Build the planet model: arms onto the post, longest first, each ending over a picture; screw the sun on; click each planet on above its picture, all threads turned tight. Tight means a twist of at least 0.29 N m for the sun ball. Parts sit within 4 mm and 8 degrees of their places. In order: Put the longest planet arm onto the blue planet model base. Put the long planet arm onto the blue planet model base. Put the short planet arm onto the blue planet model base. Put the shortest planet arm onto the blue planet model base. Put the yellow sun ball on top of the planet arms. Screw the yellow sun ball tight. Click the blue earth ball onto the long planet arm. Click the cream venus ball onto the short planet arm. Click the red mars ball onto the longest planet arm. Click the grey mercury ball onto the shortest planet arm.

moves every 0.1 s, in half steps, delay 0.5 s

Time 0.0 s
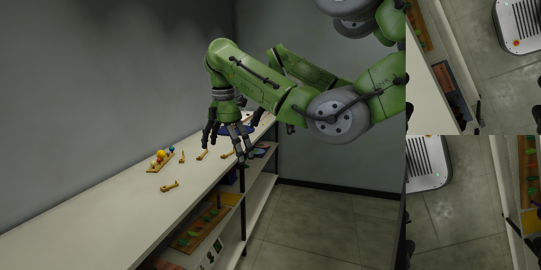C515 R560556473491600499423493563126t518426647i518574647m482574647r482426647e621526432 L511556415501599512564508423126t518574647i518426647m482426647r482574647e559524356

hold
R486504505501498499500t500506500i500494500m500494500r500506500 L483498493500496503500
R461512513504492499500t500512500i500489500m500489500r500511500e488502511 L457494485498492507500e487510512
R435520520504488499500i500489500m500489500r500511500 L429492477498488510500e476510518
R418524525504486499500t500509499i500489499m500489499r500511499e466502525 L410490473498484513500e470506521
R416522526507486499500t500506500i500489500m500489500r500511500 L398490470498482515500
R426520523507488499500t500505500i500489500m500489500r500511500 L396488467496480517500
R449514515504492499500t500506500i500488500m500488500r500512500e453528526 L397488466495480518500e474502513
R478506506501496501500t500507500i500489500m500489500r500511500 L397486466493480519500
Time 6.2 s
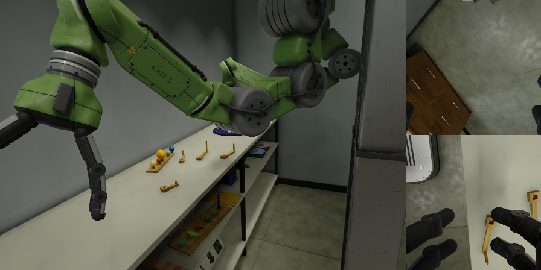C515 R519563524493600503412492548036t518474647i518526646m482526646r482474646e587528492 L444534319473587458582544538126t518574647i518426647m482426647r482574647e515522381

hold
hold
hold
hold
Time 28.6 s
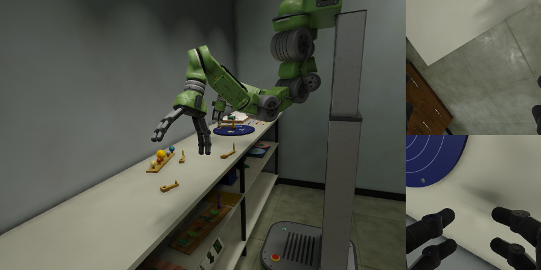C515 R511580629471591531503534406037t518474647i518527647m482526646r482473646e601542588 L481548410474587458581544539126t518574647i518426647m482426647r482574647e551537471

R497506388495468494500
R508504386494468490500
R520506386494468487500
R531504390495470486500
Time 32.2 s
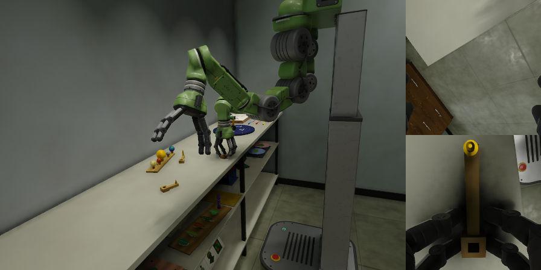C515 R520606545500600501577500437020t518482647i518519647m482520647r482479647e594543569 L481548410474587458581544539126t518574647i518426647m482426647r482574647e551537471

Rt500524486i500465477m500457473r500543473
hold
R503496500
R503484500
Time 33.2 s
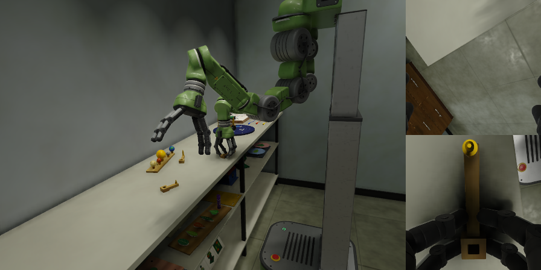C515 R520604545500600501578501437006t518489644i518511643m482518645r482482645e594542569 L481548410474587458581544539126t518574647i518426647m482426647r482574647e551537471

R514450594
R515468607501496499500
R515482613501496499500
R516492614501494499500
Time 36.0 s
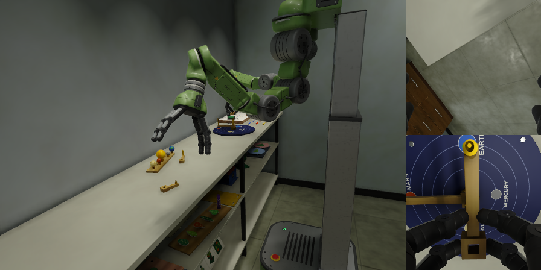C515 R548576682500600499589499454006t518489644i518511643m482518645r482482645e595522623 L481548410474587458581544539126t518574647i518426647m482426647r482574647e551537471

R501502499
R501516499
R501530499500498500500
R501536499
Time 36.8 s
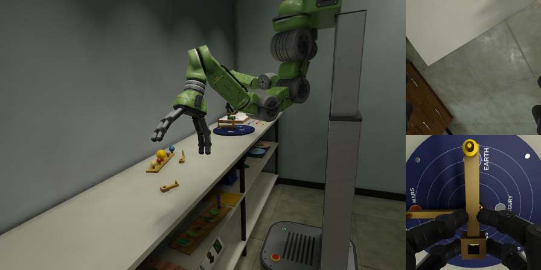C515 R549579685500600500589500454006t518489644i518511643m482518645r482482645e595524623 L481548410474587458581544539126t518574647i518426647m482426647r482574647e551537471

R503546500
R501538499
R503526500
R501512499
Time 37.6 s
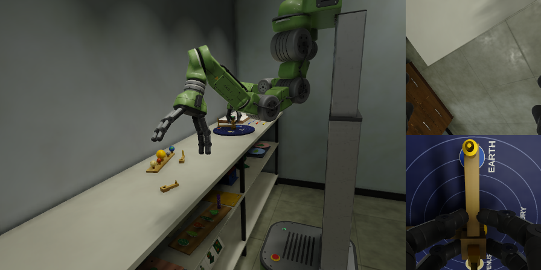C515 R549595685500600500589500455006t518489644i518511643m482518645r482482645e595531623 L481548410474587458581544539126t518574647i518426647m482426647r482574647e551537471

Rt500506497i500490496m500487495r500513495
Rt500499500i500500501m500500501r500500501
R501498499t500499500i500501500m500501500r500499500
R501498499t500499500i500501500m500501500r500499500
Rt500498499i500502499m500501499r500498499
Rt500493500i500507500m500505500r500495500
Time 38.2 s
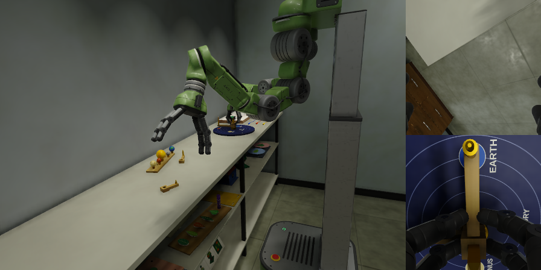C515 R549596685500600500589500455006t518489644i518511643m482518645r482482645e595531623 L481548410474587458581544539126t518574647i518426647m482426647r482574647e551537471

Rt500489501i500511501m500507500r500492500
Rt500491502i500510502r500494501
Rt500494502i500507502m500503501r500498501
hold
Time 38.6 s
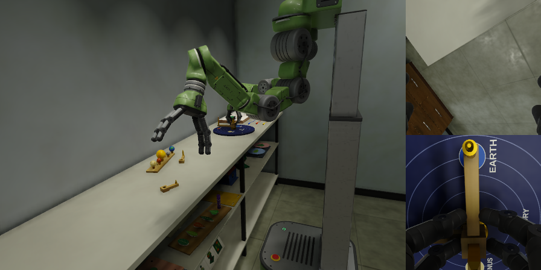C515 R549595685500600500589500455011t518486644i518514644m482520646r482480646e595531623 L481548410474587458581544539126t518574647i518426647m482426647r482574647e551537471

Rt500498501i500502501
hold
hold
R503484500
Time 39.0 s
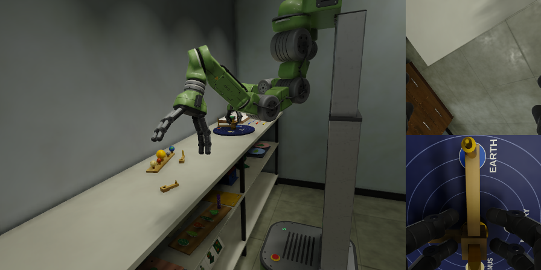C515 R549596685500600500589500455031t518476645i518524645m482527646r482473646e595531623 L481548410474587458581544539126t518574647i518426647m482426647r482574647e551537471

R501468499
R500448497
R499438490
R493438474501502501500
R484450455504502502500
R474476429507504505500
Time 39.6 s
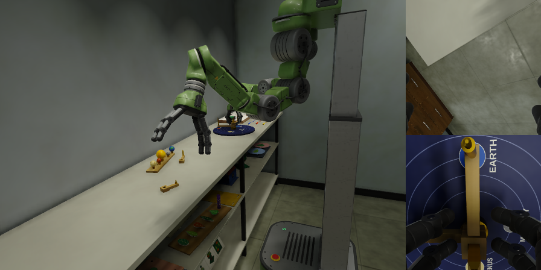C515 R549595685500600500589500455036t518474646i518526647m482527647r482474647e595531623 L481548410474587458581544539126t518574647i518426647m482426647r482574647e551537471

R470498415508506506500
R471516413507506505500
R474518429505504503500
R485514459504502502500
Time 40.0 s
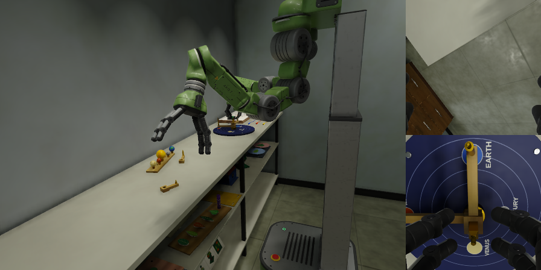C515 R548582682499600502589501454036t518474647i518526647m482527647r482474647e596527619 L481548410474587458581544539126t518574647i518426647m482426647r482574647e551537471

R495506486
hold
hold
B500500501
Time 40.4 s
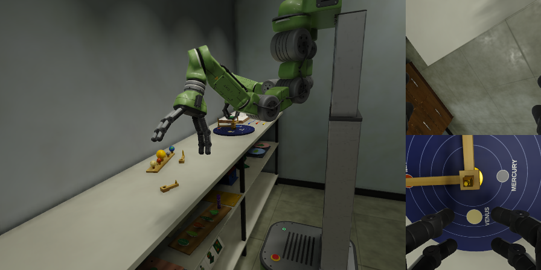C515 R542581667496600507587507452036t518474647i518526647m482527647r482474647e598532609 L481548410474587458581544539126t518574647i518426647m482426647r482574647e551537471

B501504508
B503512520
B505522536
B506530550
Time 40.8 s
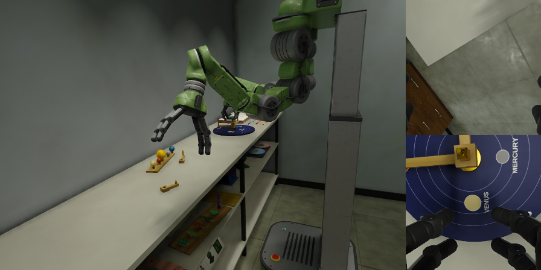C515 R540583662496599509587508451036t518474647i518526647m482527647r482474647e599534606 L481548410474587458581544539126t518574647i518426647m482426647r482574647e551537471

R496496490 B507537561
B508542569
B509545575
B508545578
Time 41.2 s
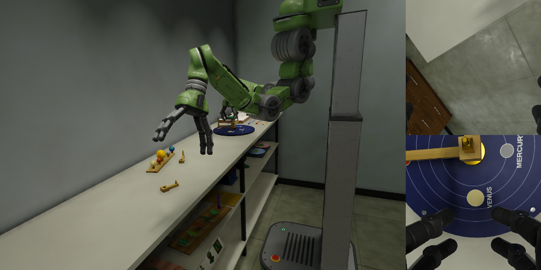C515 R534584658495600508588508454036t518474647i518526647m482527647r482474647e592534601 L484547404475586456579544542126t518574647i518426647m482426647r482574647e551537464

B508544576
B507542571
B507537563
R503500503 B506531553
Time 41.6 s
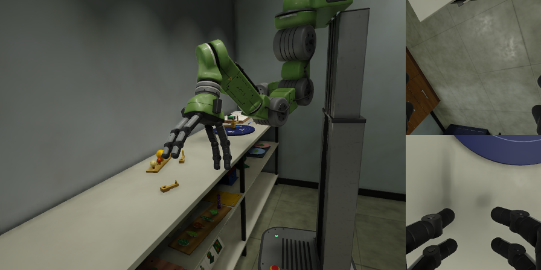C515 R502583626494600508595508471036t518474647i518526647m482527647r482474647e569534580 L498548367484587453571544556126t518574647i518426647m482426647r482574647e555537438

B505523541
B503515526
hold
hold
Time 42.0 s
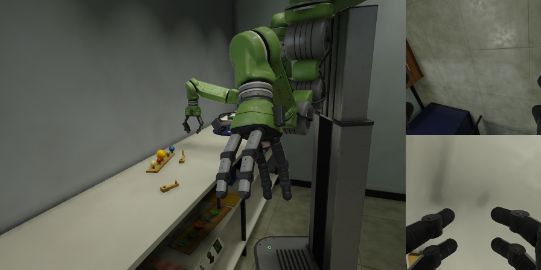C515 R473583583492599507599508491036t518474647i518526647m482527647r482474647e549534554 L524549329494587451557544569126t518574647i518426647m482426647r482574647e564537412

hold
hold
hold
hold
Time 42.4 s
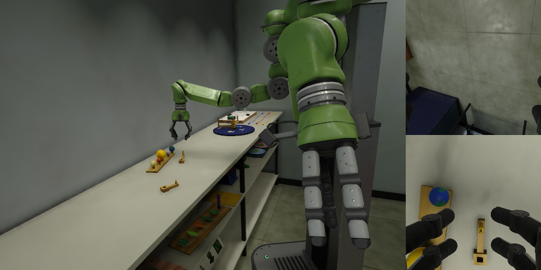C515 R462583560492599506600508502036t518474647i518526647m482527647r482474647e542534542 L540549313499587451550543575126t518574647i518426647m482426647r482574647e569537402

hold
hold
hold
R501500499
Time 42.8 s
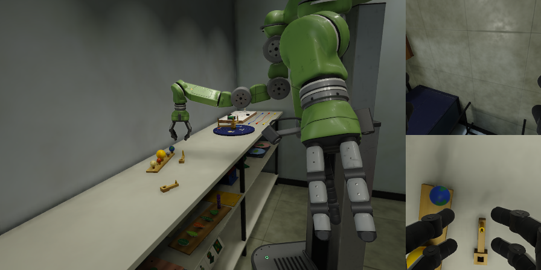C515 R463584562492600505600508502036t518474647i518526647m482527647r482474647e543534542 L539548314499587450550544575126t518574647i518426647m482426647r482574647e569537402

R506504473500502503500
R512510444502502506500
R518518420505504509500
R518520409505504509500
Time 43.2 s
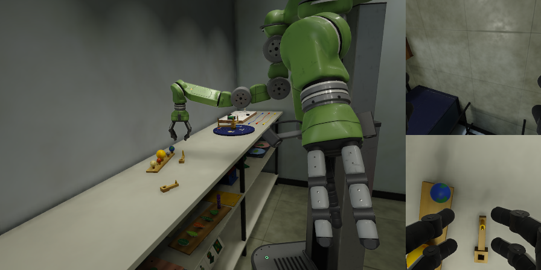C515 R463583561492599506600508502036t518474647i518526647m482527647r482474647e543534542 L539548313499587450550544575126t518574647i518426647m482426647r482574647e569537402

R518522415502504509500
R514520431501504507500
R508514461501502504500
hold
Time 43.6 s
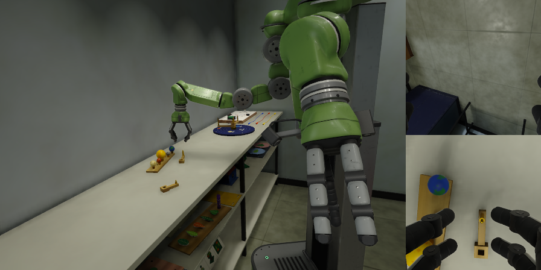C515 R463584556490599506599510501036t518474647i518526647m482527647r482474647e545536540 L539548314499587450550544575126t518574647i518426647m482426647r482574647e569537402

hold
hold
hold
hold
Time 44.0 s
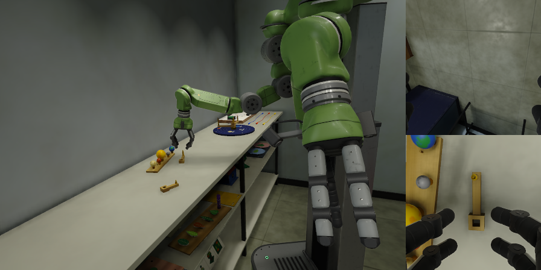C515 R467589537484598510599516498036t518474647i518526647m482527647r482474647e553542533 L539548313499587450550544575126t518574647i518426647m482426647r482574647e569537402

R497516508495500491500
R492536515490500482500
R490550519486502478500
R489550518486502481500
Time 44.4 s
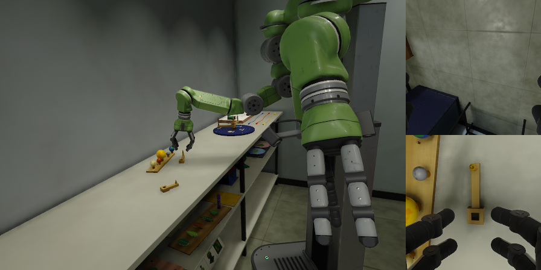C515 R466589536484598510599517498036t518474647i518526647m482527647r482474647e553542533 L539548314499587450550544575126t518574647i518426647m482426647r482574647e569537402

R494544514491500487500
R499538508495500494500
R503530503499500499500
R503524500
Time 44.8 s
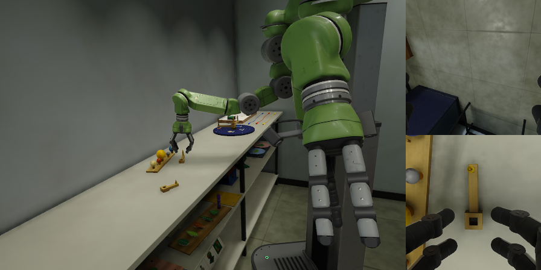C515 R465596538494600504600507497036t518474647i518526647m482527647r482474647e546541535 L539548313499587450550544575126t518574647i518426647m482426647r482574647e569537402

R503514500
hold
R501500501
hold
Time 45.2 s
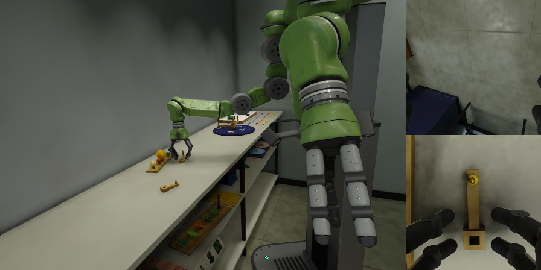C515 R464603540500600500600500497036t518474647i518526647m482527647r482474647e542541536 L539548314499587450550544575126t518574647i518426647m482426647r482574647e569537402

Rt500503500i500497500m500497500r500503500
Rt500508500i500492500m500491500r500508500
R501500501t500512500i500488500m500488500r500512500
Rt500504499i500493498m500493498r500507498
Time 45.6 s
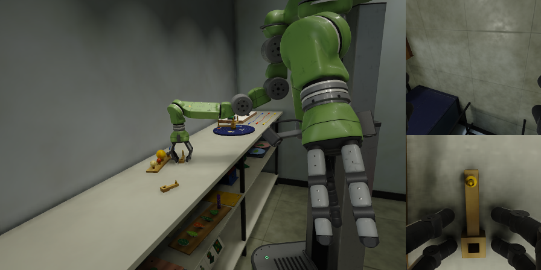C515 R464606540500600500600500497036t518474647i518526647m482527647r482474647e542542536 L539548314499587450550544575126t518574647i518426647m482426647r482574647e569537402

Rt500514494i500479491m500478491r500522491
Rt500522488i500467481m500464480r500536480
R501500501t500528484i500463475m500456472r500543472
Ri500464475m500456470r500545469
Ri500465476m500456471
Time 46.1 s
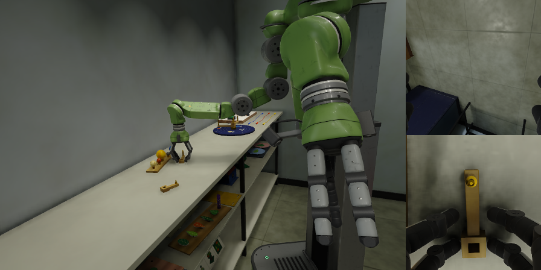C515 R464606540500600500600500497019t518483647i518518647m482520647r482481647e541542536 L539548314499587450550544575126t518574647i518426647m482426647r482574647e569537402

Rr500545470
hold
hold
R501496501
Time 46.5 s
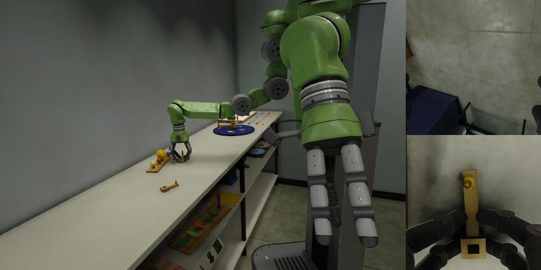C515 R464606540500600500600500497007t518488644i518510643m482518645r482482646e541542536 L539548314499587450550544575126t518574647i518426647m482426647r482574647e569537402

R501484501
R503468503
R507448507500504500500
R510434515500510500500
R517428528500520500500
R523432541500528500500
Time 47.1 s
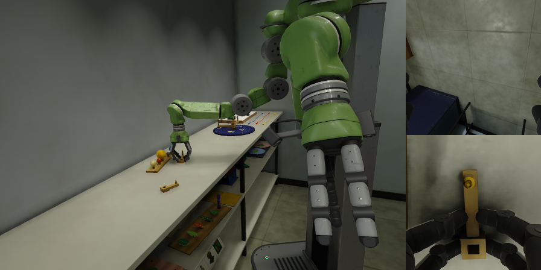C515 R464606540500600500600500497006t518488644i518510643m482517645r482482645e541542536 L539548314499587450550544575126t518574647i518426647m482426647r482574647e569537402

R528442550499534499500
R532452554499540499500
R532466557501542499500
R532480557501540499500
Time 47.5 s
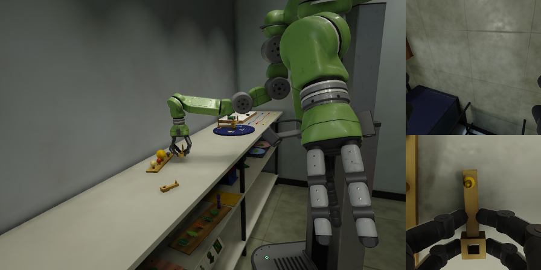C515 R465597541500600500600500494006t518488644i518510643m482517645r482482645e542540537 L539548314499587450550544575126t518574647i518426647m482426647r482574647e569537402

R533490556499540499500
R533496556499540499500
R533496556500542500500
R533496556501542499500
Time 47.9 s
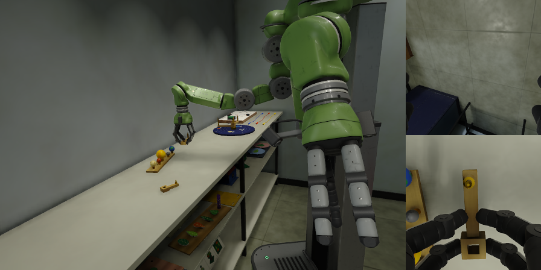C515 R470585550499600499596500471006t518488644i518510643m482517645r482482645e546536540 L539548314499587450550544575126t518574647i518426647m482426647r482574647e569537402

R533496556501540499500
R533498556501540499500
R532498557500540500500
R532496557500540500500
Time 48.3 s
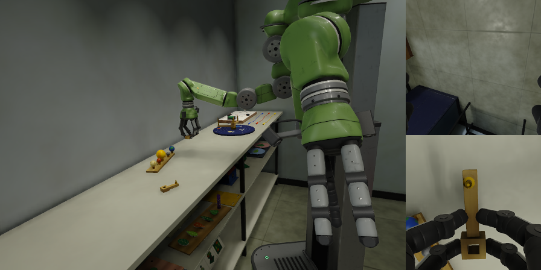C515 R478582563499600499581500442006t518488644i518510643m482517645r482482645e551537543 L539548314499587450550544575126t518574647i518426647m482426647r482574647e569537402

R533496556500540500500
R532496554501540499500e508496515
R532498554500540497500e506496516
R533496556500540500500e505498517
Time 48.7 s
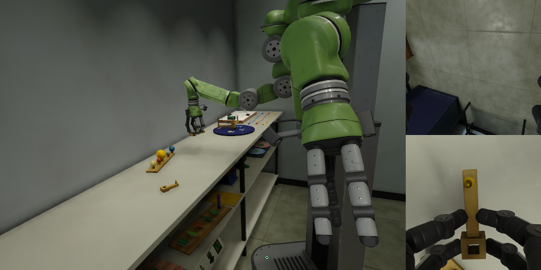C515 R484581573500600500564500423006t518488644i518510643m482517645r482482645e553537545 L539548314499587450550544575126t518574647i518426647m482426647r482574647e569537402

R533498556500540500500e505502517
R533494556500540500500e505498517
R532496554501540499500
R532496554501542499500
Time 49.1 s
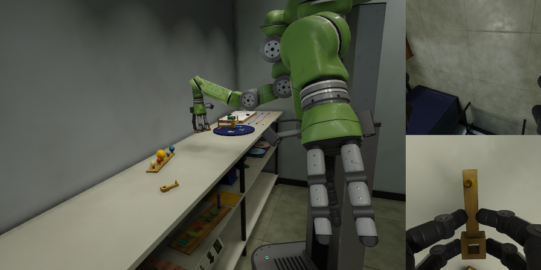C515 R491580585500600500536500407006t518488644i518510643m482517645r482482645e556537549 L539548314499587450550544575126t518574647i518426647m482426647r482574647e569537402

R532496554500542500500
R533496556500540500500
R533496556500540500500
R533496556501540499500
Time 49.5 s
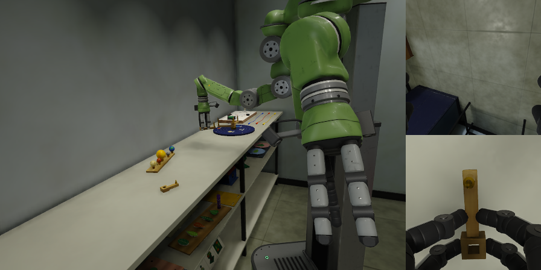C515 R497580595500600499511499401006t518488644i518510643m482517645r482482645e557538552 L539548314499587450550544575126t518574647i518426647m482426647r482574647e569537402

R533496556501540499500
R532496554500540500500
R532496554500540500500
R532496554500540500500
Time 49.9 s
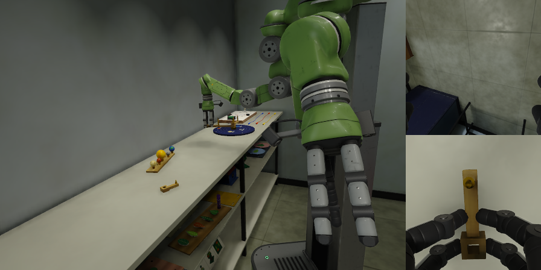C515 R504579608500600499479499402006t518488644i518510643m482517645r482482645e557538558 L539548314499587450550544575126t518574647i518426647m482426647r482574647e569537402

R532496554501540499500
R532496554501540499500
R533496556503540500500
R535496555501540501500
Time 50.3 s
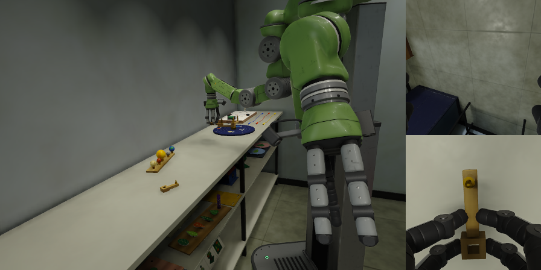C515 R510579619500600499452499413006t518488644i518510643m482517645r482482645e558538563 L539548314499587450550544575126t518574647i518426647m482426647r482574647e569537402

R534494553500540500500
R532494554500540500500
R532496554501540499500
R534496553501540499500
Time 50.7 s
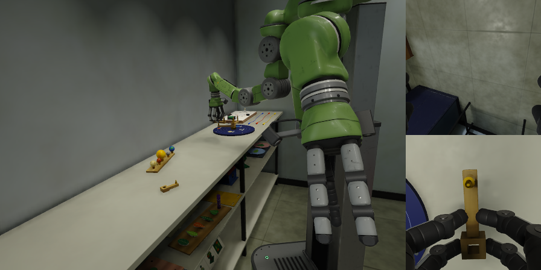C515 R517578630500600499429500430006t518488644i518510643m482517645r482482645e558537570 L539548314499587450550544575126t518574647i518426647m482426647r482574647e569537402

R534496553500542500500
R532494554501540501500
R533496556503540500500
R534494553501540499500
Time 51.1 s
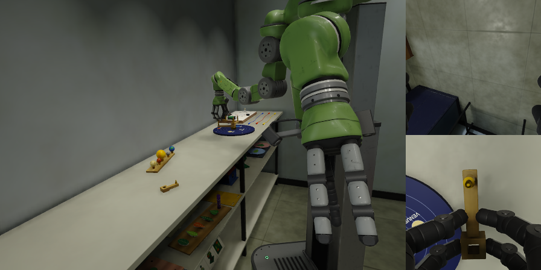C515 R523577642500600499412499453006t518488644i518510643m482517645r482482645e558536578 L539548314499587450550544575126t518574647i518426647m482426647r482574647e569537402

R534496553500540500500i500465477r500545469
R534494553501540501500
R534496553501540501500
R534494553501540499500
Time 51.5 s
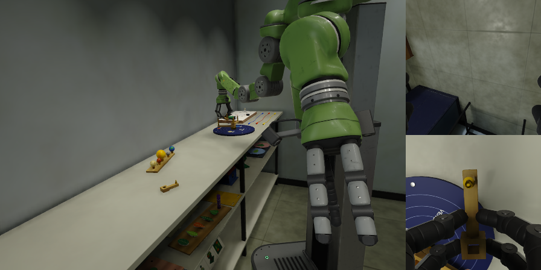C515 R530577653500600499402500480006t518488644i518510643m482517645r482482645e559534586 L539548314499587450550544575126t518574647i518426647m482426647r482574647e569537402

R534496553501540499500
R531498550503538500500
R526502541501532501500
R519504531501524501500
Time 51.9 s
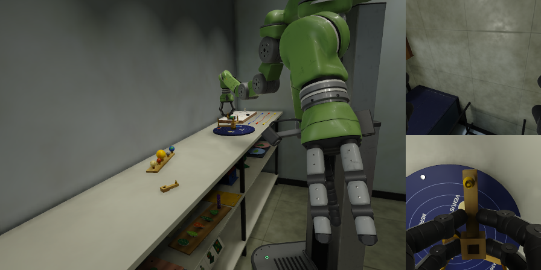C515 R537576664500600499400500509006t518488644i518510643m482517645r482482645e561531594 L539548314499587450550544575126t518574647i518426647m482426647r482574647e569537402

R512502516
R505500503501504499500
hold
hold
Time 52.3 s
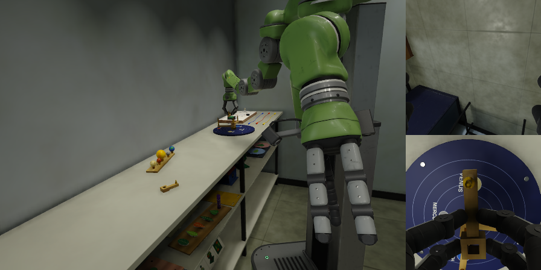C515 R543576675500600499407500536006t518488644i518510643m482517645r482482645e563525602 L539548314499587450550544575126t518574647i518426647m482426647r482574647e569537402

hold
hold
hold
hold
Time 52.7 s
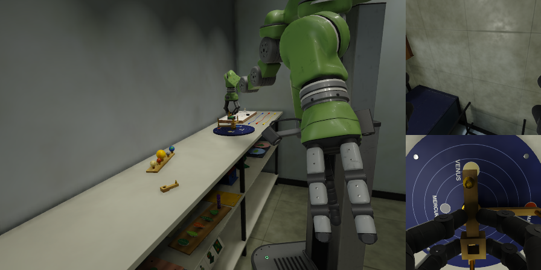C515 R545577678500600500410500544006t518488644i518510643m482517645r482482645e563524604 L539548314499587450550544575126t518574647i518426647m482426647r482574647e569537402

R502496496
hold
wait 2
R504512499500502500500
R506526498500504500500
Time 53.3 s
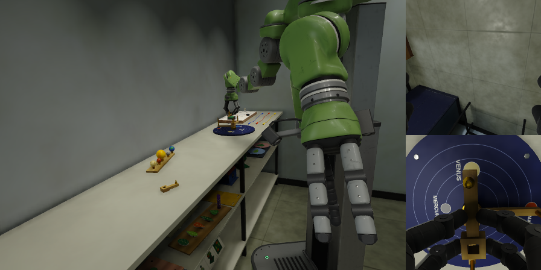C515 R545577678500600500410500544006t518488644i518510643m482517645r482482645e563524604 L539548314499587450550544575126t518574647i518426647m482426647r482574647e569537402

R506532498
R503528497501502501500
R501526499
R501528499
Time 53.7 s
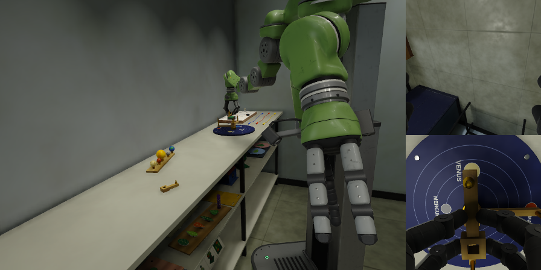C515 R545578678500600500410500544006t518488644i518510643m482517645r482482645e563525604 L539548314499587450550544575126t518574647i518426647m482426647r482574647e569537402

R501532499
R503536497
R501530499
R503520500
